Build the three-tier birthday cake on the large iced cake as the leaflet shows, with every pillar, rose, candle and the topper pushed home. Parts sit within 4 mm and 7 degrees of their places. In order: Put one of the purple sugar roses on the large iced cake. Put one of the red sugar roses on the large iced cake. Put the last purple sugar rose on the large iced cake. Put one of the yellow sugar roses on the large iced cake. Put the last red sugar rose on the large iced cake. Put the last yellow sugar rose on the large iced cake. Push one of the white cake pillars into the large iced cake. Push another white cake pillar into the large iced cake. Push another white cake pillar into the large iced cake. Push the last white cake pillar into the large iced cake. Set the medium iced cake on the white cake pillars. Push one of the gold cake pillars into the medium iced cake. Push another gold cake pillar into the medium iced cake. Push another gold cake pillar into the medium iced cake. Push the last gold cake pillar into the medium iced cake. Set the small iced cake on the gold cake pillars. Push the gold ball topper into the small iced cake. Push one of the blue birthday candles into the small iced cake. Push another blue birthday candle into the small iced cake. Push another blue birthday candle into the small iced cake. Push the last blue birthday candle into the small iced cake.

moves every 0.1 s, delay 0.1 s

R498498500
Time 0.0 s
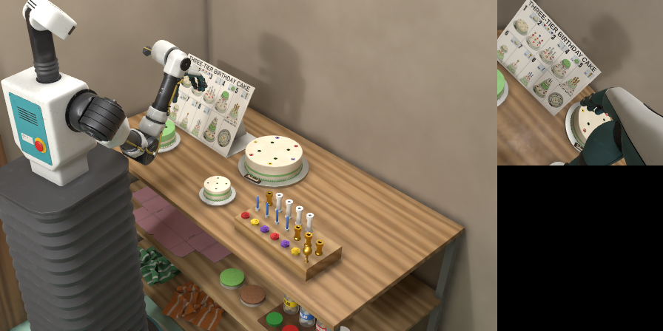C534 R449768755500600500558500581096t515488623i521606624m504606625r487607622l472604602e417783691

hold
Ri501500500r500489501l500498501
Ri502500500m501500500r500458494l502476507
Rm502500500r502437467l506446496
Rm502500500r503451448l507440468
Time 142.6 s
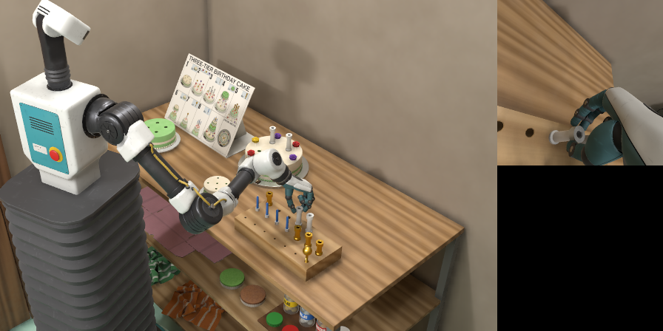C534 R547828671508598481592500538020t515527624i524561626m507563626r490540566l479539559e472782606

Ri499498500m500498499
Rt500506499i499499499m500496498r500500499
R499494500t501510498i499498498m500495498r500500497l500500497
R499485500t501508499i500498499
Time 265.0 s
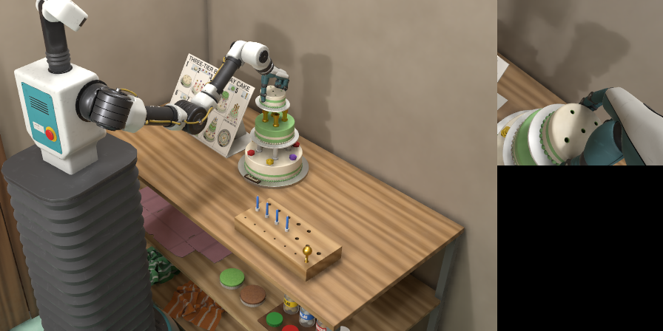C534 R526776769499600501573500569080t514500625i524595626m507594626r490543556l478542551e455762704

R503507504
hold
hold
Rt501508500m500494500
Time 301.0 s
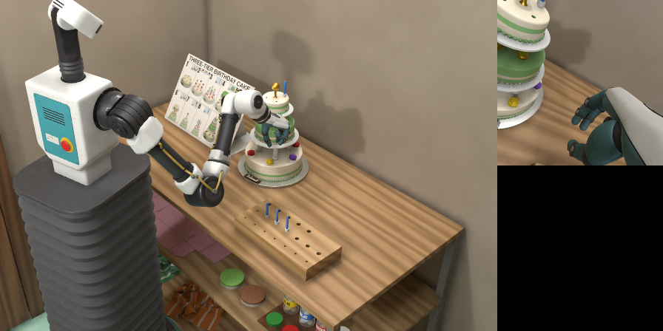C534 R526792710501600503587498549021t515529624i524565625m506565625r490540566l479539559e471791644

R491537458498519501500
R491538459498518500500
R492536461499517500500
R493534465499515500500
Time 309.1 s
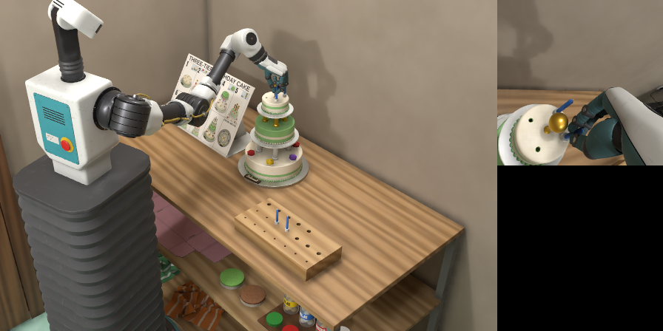C534 R528767763503600500600497504000t515539625i524551626m506551625r490541561l479540555e457756706

Rt500497500i500506501m500506500r500500502l501499502
Rt500494500i499507500m500509500r500501503l501498503
Rt500493500i500508499m500509500r500500502l501499503
Rt500496500i500507499m500507500r500500502l500500502
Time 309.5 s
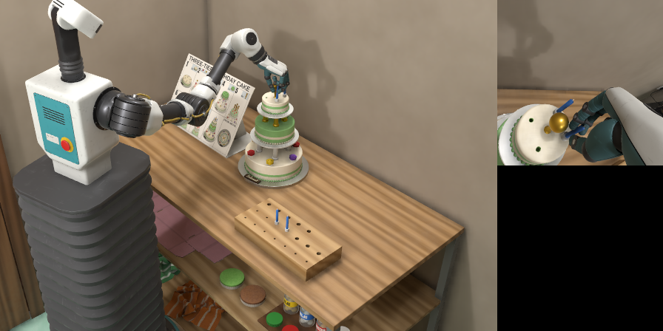C534 R528767763503600500600497505010t515534624i524558626m506560625r490541564l479539558e457756706

Ri500504500m500503500
Ri500501500m500499500r500500501l500500501
Rm500499500r500499501
Ri500499500m500499500
R498495499t500496500i500503500m500503500
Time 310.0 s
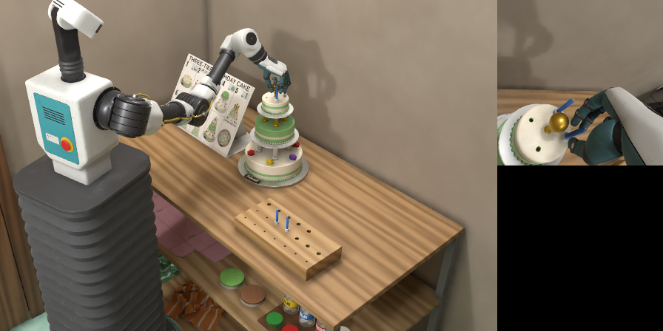C534 R528767763503600500600497505015t515532624i524562625m506562625r490541565l479539559e457756706

R498484499
R498475495m500503500
R498474483500501500500
R499485468500502500500
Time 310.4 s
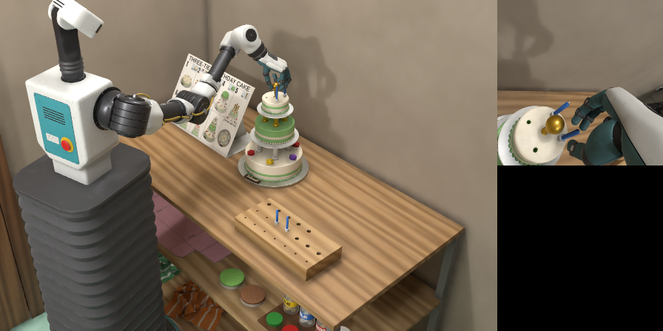C534 R528761762503600500600497504021t515529624i524565625m506565625r490540566l479539559e458754707

R499503455500503501500
R499518449500503501500
R498527447
R498530448500502500500
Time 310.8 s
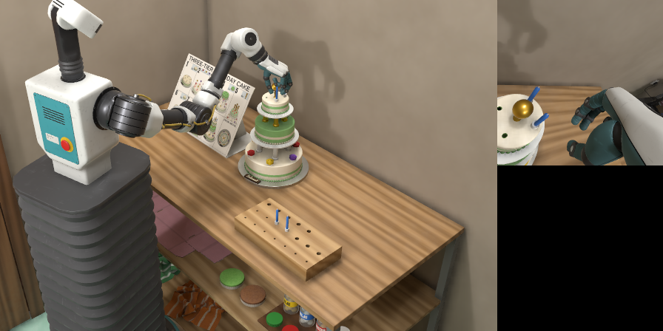C534 R528764744502600500600498501022t515528624i524565625m506565625r490540566l479539559e460769697

R498531451500503500500
R498533451499504501500
R498533451499503501500
R498534451499502501500
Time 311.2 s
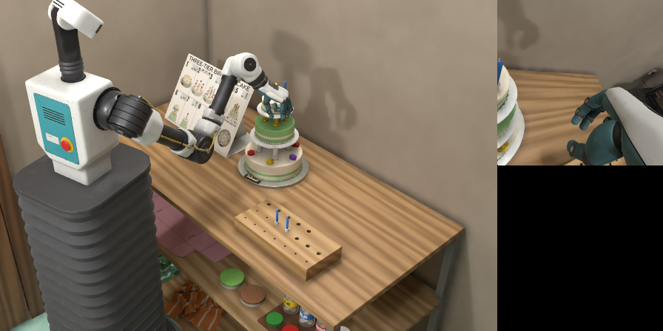C534 R529776726502600500600498497022t515528624i524565625m506565625r490540566l479539559e461781684

R498534452500502500500
R498535452500503500500
R498535452500503501500
R498535454500503501500
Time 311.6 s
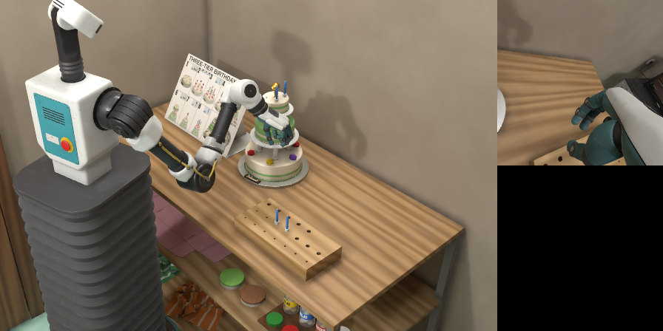C534 R529790707502600500600498494022t515528624i524565625m506565625r490540566l479539559e463793660

R499536454500503501500
R499536455
R498535457500502500500
R498534460500502500500
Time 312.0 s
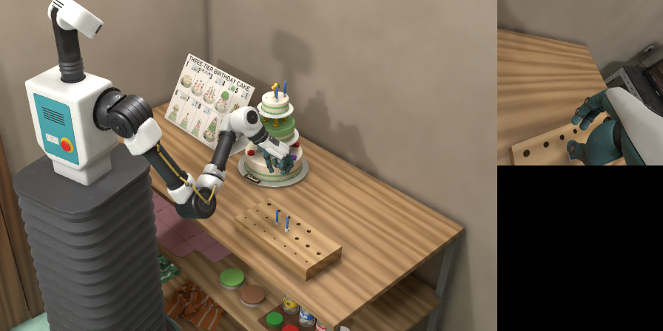C534 R529805688500600500600500491022t515528624i524565625m506565625r490540566l479539559e466794629

R498531466500502500500
R499526473500502500500
R499522480
R500518487
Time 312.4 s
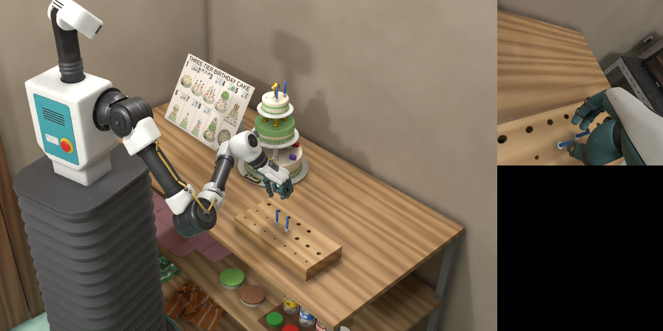C534 R529819673500600501599500488022t515528624i524565625m506565625r490540566l479539559e468784603

R500509494
R499502499
hold
R499499501
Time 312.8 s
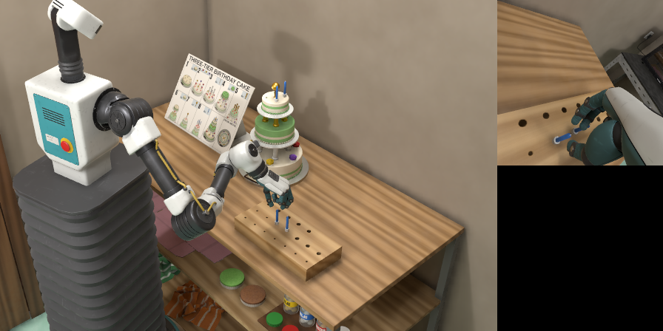C534 R529823670500600501599500487022t515528624i524565625m506565625r490540566l479539559e467783600

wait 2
R500499502
R501499502
hold
R500499502
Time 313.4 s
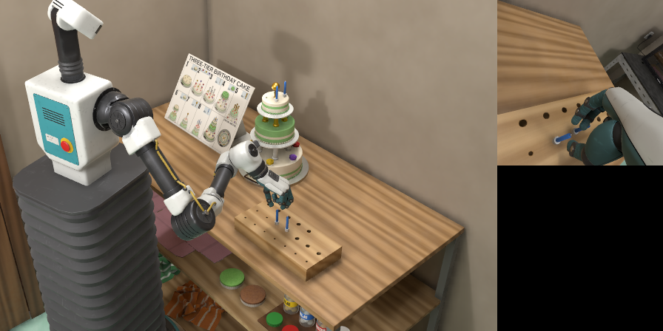C534 R529823670500600500599500487022t515528624i524565625m506565625r490540566l479539559e467783601

hold
hold
R498510501t500503500i500498500m500498500
R498521501t500506500i500495500m500495500
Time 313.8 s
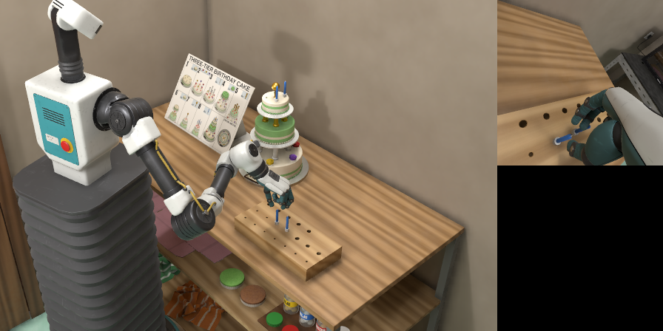C534 R529823670500600500599500487022t515528624i524565625m506565625r490540566l479539559e467784601

R498524501
R499516501t500505500i500495500m500495500
R499508501t500505500i500495500m500495500
Rt500505500i500495500m500495500
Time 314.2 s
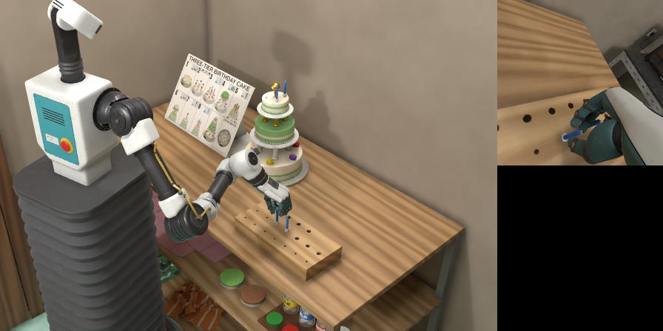C534 R529832670500600500599500487009t515535625i524559625m506559625r490540566l479539559e461789604

Rt500505500i500495500m500495500
Rt500505500i500495500m500495500
Rt500501499i499498499m500499499
Rt500504498i499498499m500499499r500500499l500501499
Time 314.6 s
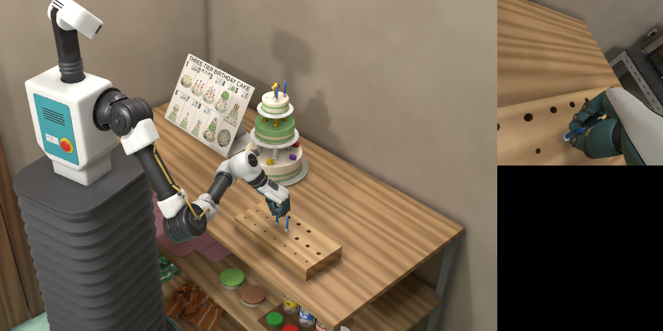C534 R529832670500600500599500487000t515539625i524554626m506554626r490540566l479539559e461789604

Rr500500497l500500498
R500494501t501506498i499497499m500497499l501500497
R500486501t501505499r500500497l501500497
R500474501r500501498
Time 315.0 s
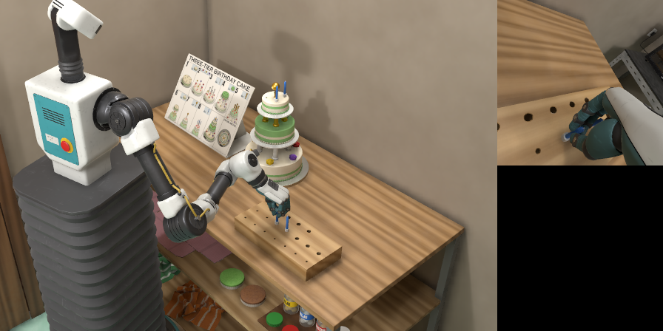C534 R529832670500600500599500487000t515540624i524554625m506554625r490540563l479539557e461789604

R500463502r500501498l500501499
R504453506
R509447510500499501500
R515444515
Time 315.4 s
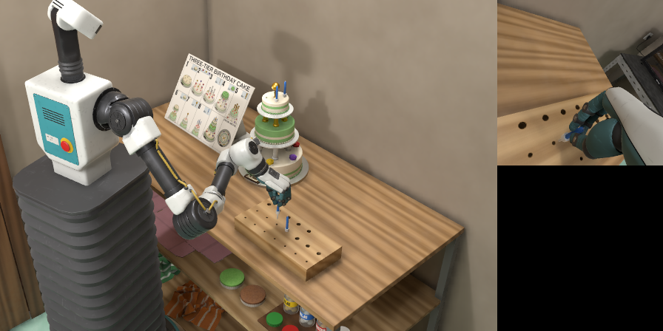C534 R530816671501600501599499488000t515540624i524554625m506554625r490541561l479540555e475777600

R519445519499498500500
R522446523499497500500
R523449526500496500500
R525451528500496500500
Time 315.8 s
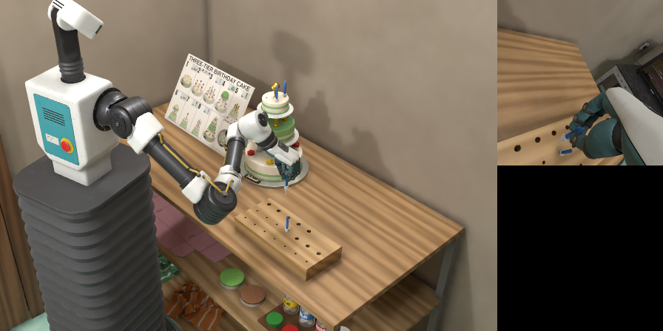C534 R538795679500600500600500491000t515540624i524554625m506554625r490541561l479540555e484774612

R526452531500496500500
R526454534500496500500
R524455536500495499500
R523456537500495499500
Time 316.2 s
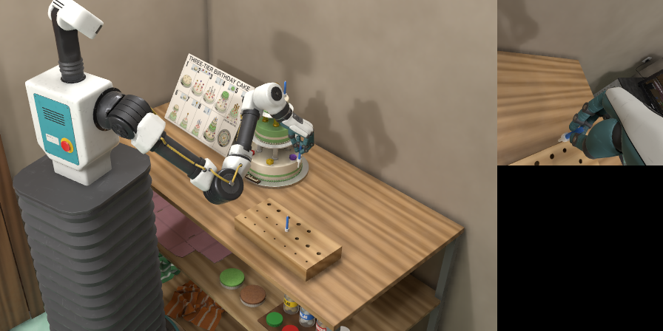C534 R548777691499600500600501496000t515540624i524554625m506554625r490541561l479540555e487776644

R521457538500495499500
R519457541500494499500
R516458543500494499500
R513460545500494498500
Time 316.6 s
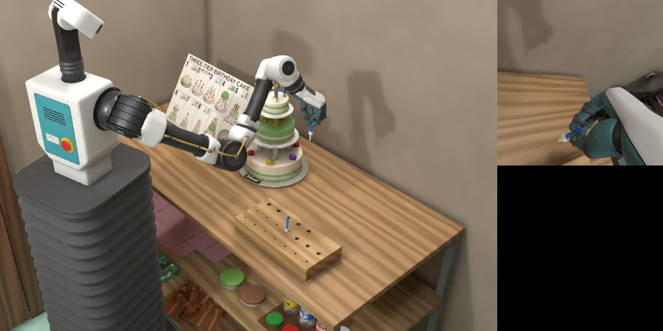C534 R557760707499600500600501504000t515540624i524554625m506554625r490541561l479540555e488764671

R509462547500494498500
R504464549501493499500
R499466551501493499500
R493470551501493499500
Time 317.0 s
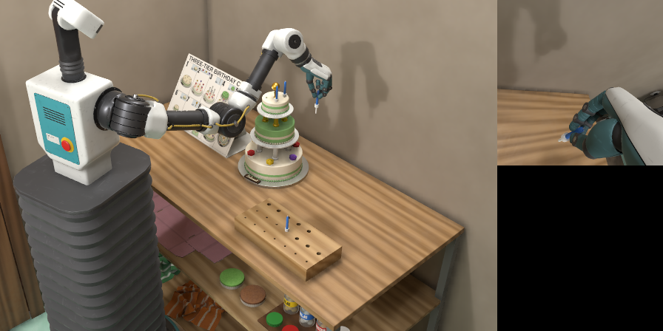C534 R560746726499600500599501513000t515540624i524554625m506554625r490541561l479540555e484745690

R486474552500493499500
R480478553500492499500
R474483553501492499500
R469490550501493500500
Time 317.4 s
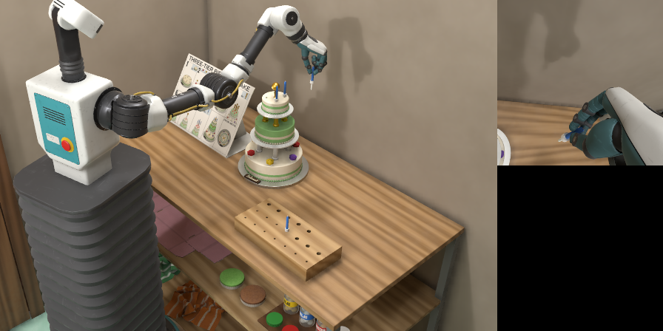C534 R555737748500600500597500524000t515540624i524554625m506554625r490541561l479540555e477729701

R465497548501494500500
R462505546500494500500
R460514543500494499500
R462522537501495500500
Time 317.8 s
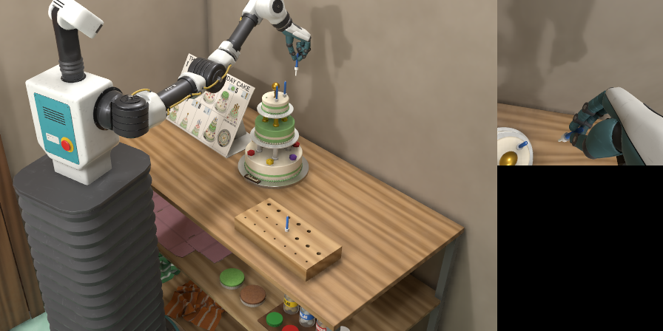C534 R543736765500600500595500531000t515540624i524554625m506554625r490541561l479540555e470725707

R467532530501496500500
R475536521500497500500
R482536513500498500500
R490531506
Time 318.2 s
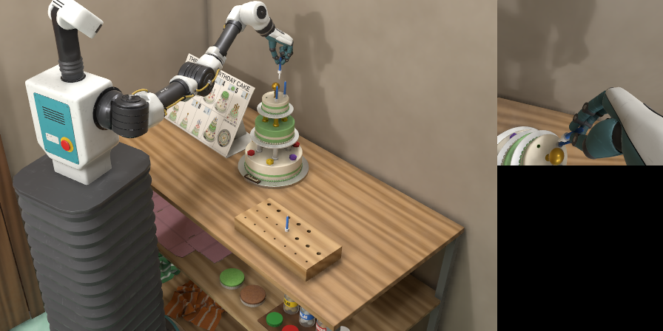C534 R530748778500600500593500537000t515540624i524554625m506554625r490541561l479540555e462733711

R494526502501499500500
R497518500
hold
R498500500
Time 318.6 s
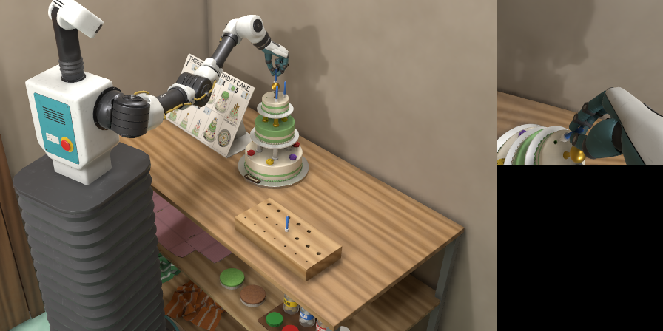C534 R528760780500600501592500538000t515540624i524554625m506554625r490541561l479540555e459742711

hold
hold
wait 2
R498497498
R498497497
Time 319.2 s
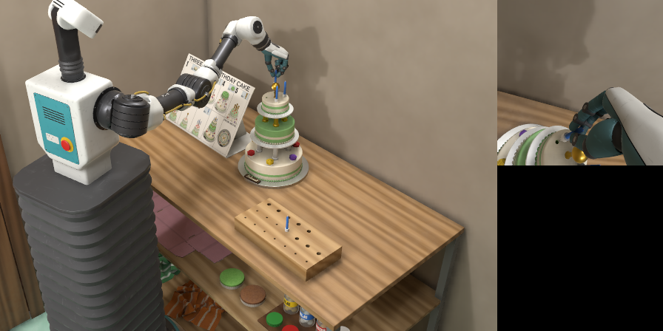C534 R528760780500600501592500538000t515540624i524554625m506554625r490541561l479540555e459741711

hold
hold
hold
R496499499502500499500
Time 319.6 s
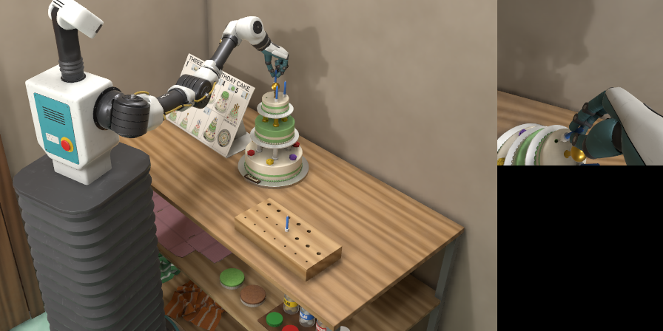C534 R527760779500600501592500538000t515540624i524554625m506554625r490541561l479540555e459742710

R494500499503500497500
R494502498503500498500
R497502499
R498504499
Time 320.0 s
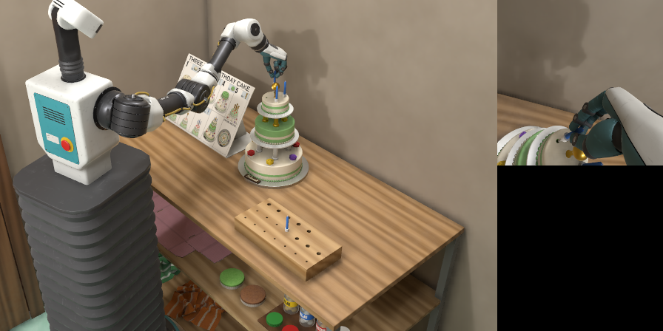C534 R526761779502600504592496538000t515540624i524554625m506554625r490541561l479540555e458747710

R499507500
R498505500
hold
hold
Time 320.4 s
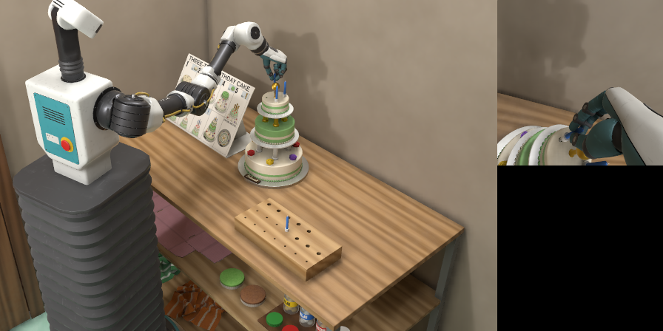C534 R527763779502600504592497538000t515540624i524554625m506554625r490541561l479540555e458748709

hold
hold
R499506499
R499513499
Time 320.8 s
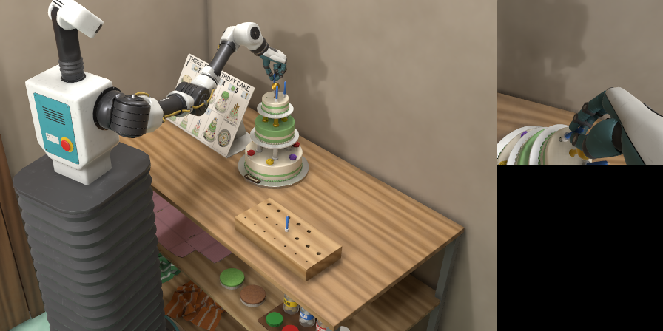C534 R526763779502600504592497538000t515540624i524554625m506554625r490541561l479540555e458749709

R498512499
hold
R498499500
hold
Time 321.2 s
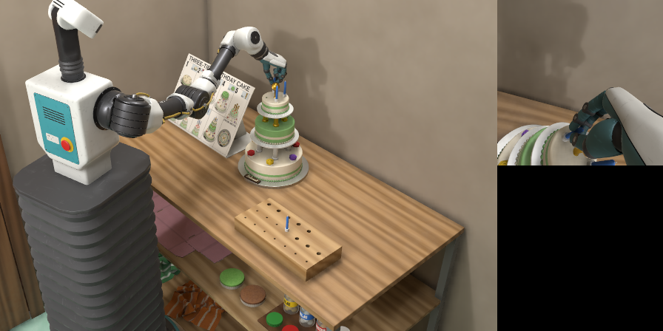C534 R526767779502600504592497538000t515540624i524554625m506554625r490541561l479540555e458751709

hold
Rt500504498i500498499m500499499
R498497499t500499500i500502500m500502500r500500502l500500501
R498497499t500494500i500506500m500506500l500499503
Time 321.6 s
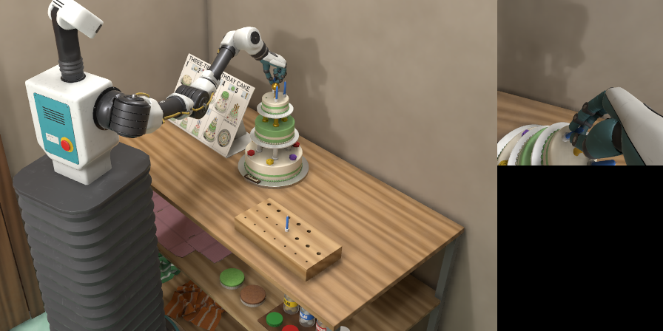C534 R526767779502600504592497538000t515540624i524555625m507554625r490541561l479540555e458751709

Rt500493500i500506500m500507500r500500502
Rt500494500i500505500m500506500r500500502l501499503
Rr500500502l500500502
Rm500501500r500500502l500500501
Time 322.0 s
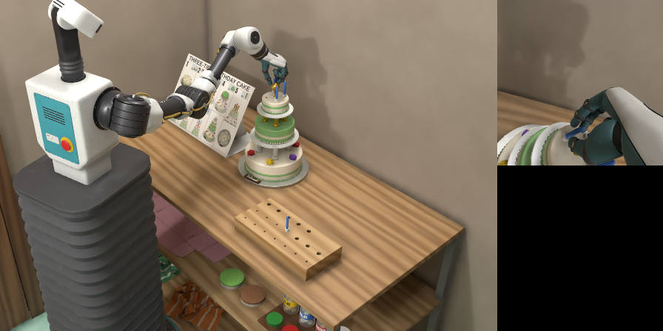C534 R526767779502600504592497538013t515533624i524561625m506561625r490541564l479539559e458751709

R499492500t500496500i500504500m500503500
R499482500r500499501
R499471495500501500500
R499466486500503500500
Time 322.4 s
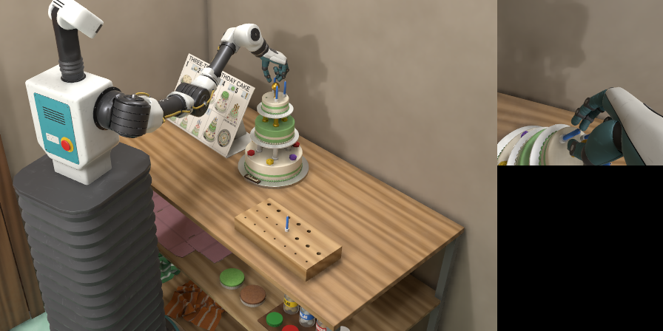C534 R527763779502600504592497538020t515529624i524565625m507564625r490540566l478539559e458749709

R500472472500505500500
R502487457499507500500
R503503447499509500500
R503512444499509501500
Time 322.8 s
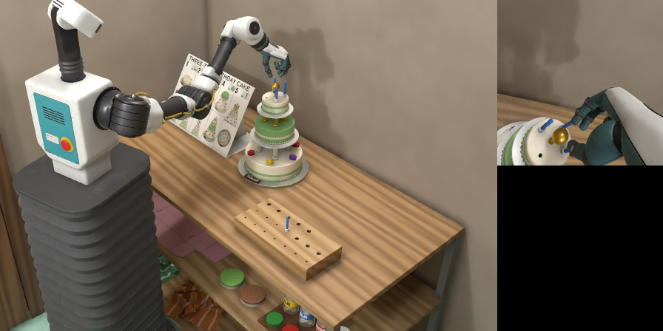C534 R528756764502600504595497530021t515529624i524565625m507565625r490540566l478539559e460754706

R502518445499509501500
R502521446499509501500
R502522448499509500500
R503523448499509500500
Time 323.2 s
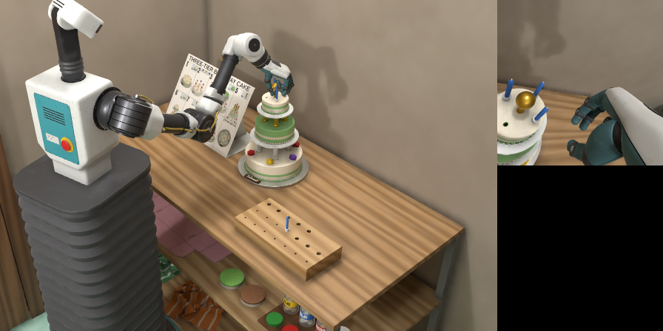C534 R530764742502600504598497518021t515529624i524565625m507565625r490540566l478539559e463770695

R502525449499509501500
R502525449499509501500
R502526450499509501500
R503526450499508500500
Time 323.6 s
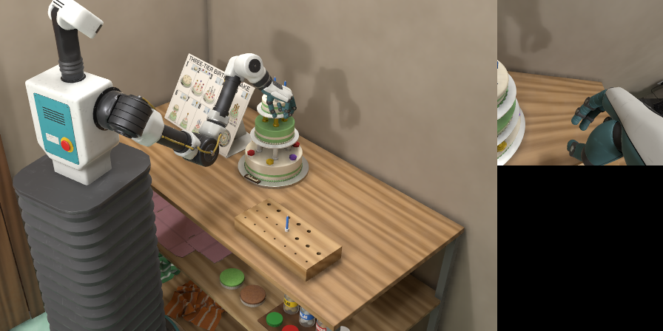C534 R532775722501600503600498505021t515529624i524565625m507565625r490540566l478539559e466782678

R502527451499508500500
R502528452499508501500
R502529452499509501500
R502529452499508501500
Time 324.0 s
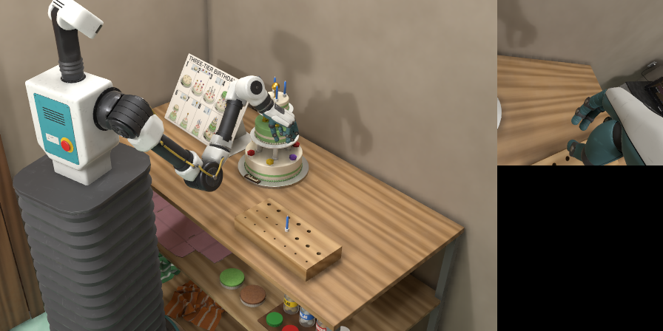C534 R533787702501600502600499494021t515529624i524565625m507565625r490540566l478539559e470790655

R502530453499508500500
R502530454499508500500
R502531455500508500500
R502533455500508501500
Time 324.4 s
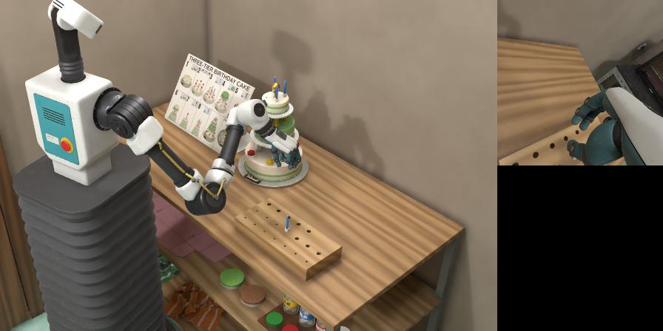C534 R535798686501600500599499484021t515529624i524565625m507565625r490540566l478539559e473790633

R502533458500507501500
R502533461499507501500
R501531467499506500500
R501529474500505500500
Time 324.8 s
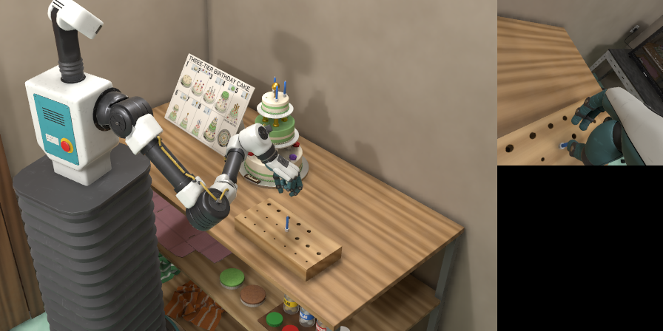C534 R536813667500600500596500474021t515529624i524565625m507565625r490540566l478539559e477774601

R501526481500504500500
R501523488
R500516494
hold
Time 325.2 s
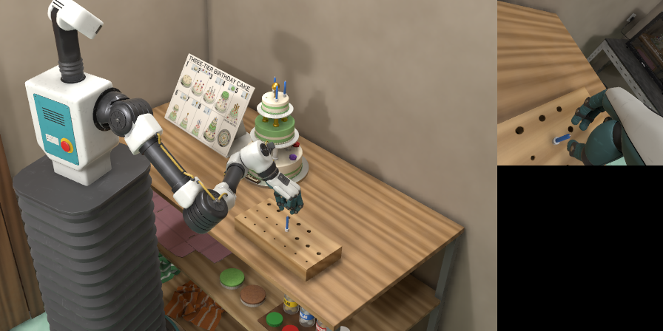C534 R537823661500600500595500470021t515529624i524565625m507565625r490540566l478539559e475773596

hold
R499499501
hold
R500501501t500505500i500495500m500496500
R501510502
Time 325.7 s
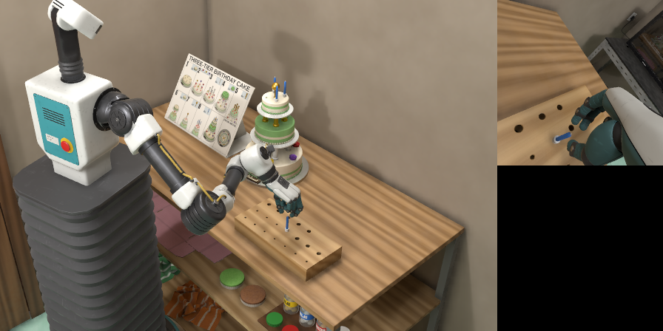C534 R537824661500600500595500470019t515530624i524564625m507564625r490540566l478539559e475773596

R501519502t500505500i500495500m500496500
R499522502t500504500i500495500m500495500
R499516502t500504500i500495500
R499508501t500504500i500494500m500495500
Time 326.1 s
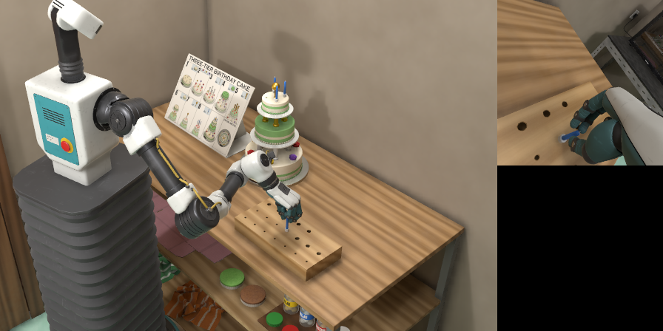C534 R537832661500600500595500470007t515536624i524557626m507558625r490540566l478539559e469782600

R499502501t500504500i500494500m500495500
Rt500504500i500495500m500495500
Rt500501500i499498500m500499500
Rt500504499i499498499m500499499r500501498l501500499
